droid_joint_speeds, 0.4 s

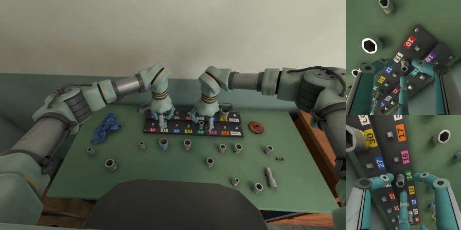R joints 85 22 -107 84 -119 87 80, 538 -111 73, 0 -4 -100, -75 66 -2, 50, tips 0 -33 146, 29 16 146, -29 17 146. L joints 70 19 -79 81 -143 110 90, 537 80 74, -4 -2 -100, 41 91 -3, 45, tips 0 30 147, 26 -15 147, -27 -15 146. Torso joints 475. Base. Camera 105 5 645, 63 4 -78, 6 -100 0

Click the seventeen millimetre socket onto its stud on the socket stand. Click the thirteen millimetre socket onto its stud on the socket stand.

[0.02, 0.54, -0.09, 0.83, -0.19, -0.10, 0.46, 0.60, 0.000, -0.004, 0.000, 0.000, 0.000, 0.000, 0.000, 0.000, 0.000, -0.15, 0.52, -0.01, 0.89, -0.11, 0.08, 0.32, 0.64, 0.000, 0.000, 0.000, 0.002, -0.002, 0.000, 0.000, 0.000, 0.000, -0.002, 0.000, 0.000, 0.000]
